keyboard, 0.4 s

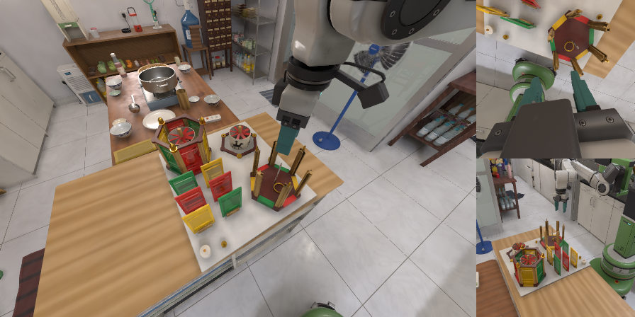R 107 239 245, 0 100 0, 48 0 88, 50. Base. Camera 1403, 0 78 62, 100 0 0

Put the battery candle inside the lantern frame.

> a82 f56 s28 q16
